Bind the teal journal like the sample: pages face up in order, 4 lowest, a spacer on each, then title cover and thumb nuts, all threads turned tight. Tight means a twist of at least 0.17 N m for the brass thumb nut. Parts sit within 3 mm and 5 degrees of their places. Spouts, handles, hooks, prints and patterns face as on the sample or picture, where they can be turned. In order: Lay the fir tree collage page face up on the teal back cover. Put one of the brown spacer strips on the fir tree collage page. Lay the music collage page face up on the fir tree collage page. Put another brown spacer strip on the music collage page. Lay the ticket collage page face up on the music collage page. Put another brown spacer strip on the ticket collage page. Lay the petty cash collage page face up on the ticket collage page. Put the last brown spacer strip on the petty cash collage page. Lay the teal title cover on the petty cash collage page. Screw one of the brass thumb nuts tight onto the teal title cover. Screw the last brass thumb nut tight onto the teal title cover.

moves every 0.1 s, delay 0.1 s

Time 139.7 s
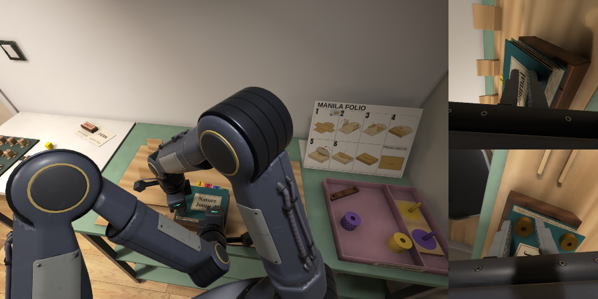C545 R466656340500600500471500596032e508542303 L496653337505556583497583444012e445559295

R500500499499444500500
R500499499500445500500
R501499499500443500500
R501499499500443500500
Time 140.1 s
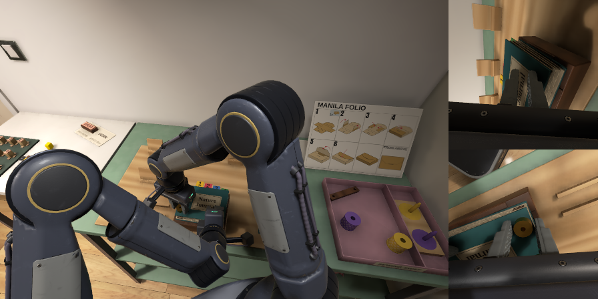C545 R466656340500600500411500545032e514543309 L496653337505556583497583444012e445559295

R500500499500444500500
R500500499500444500500
R500499499500444500500
R500499499500444500500
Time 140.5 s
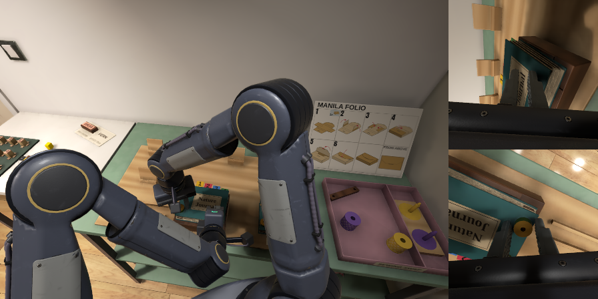C545 R466656340500600500410500455032e519545315 L496653337505556583497583444012e445559295

R500500499500443500500
R500500499500443499500
R500499499500444499500
R500499500499444500500
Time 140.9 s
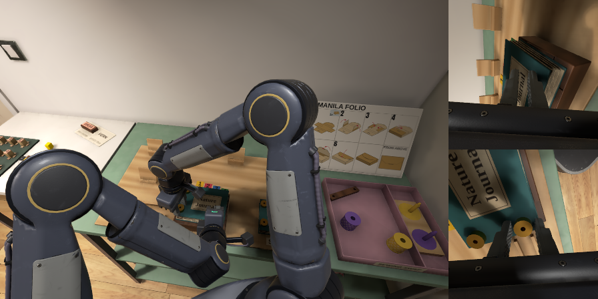C545 R466656340500600500471500404032e523547320 L496653337505556583497583444012e445559295

R501500500499444500500
R500500499500444500500
R500499499500444500500
R500499499500443500500
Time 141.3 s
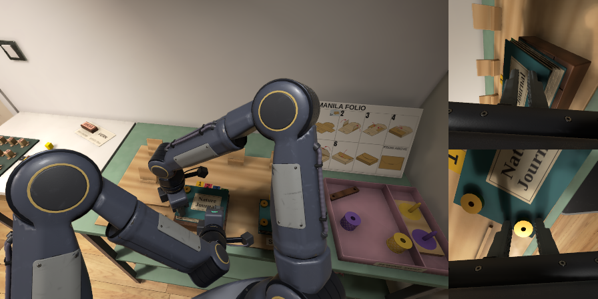C545 R466656340501600500549500413032e527551326 L496653337505556583497583444012e445559295

R500500500500443500500
R500500499500444500500
R500500499500445500500
R500499499500444500500
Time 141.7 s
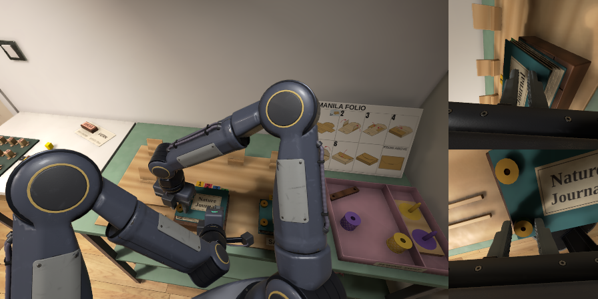C545 R466656340501600500597499477032e531555331 L496653337505556583497583444012e445559295

R500499499499447500500
R500500499499466500500e506510510
R500500499500487500500
hold
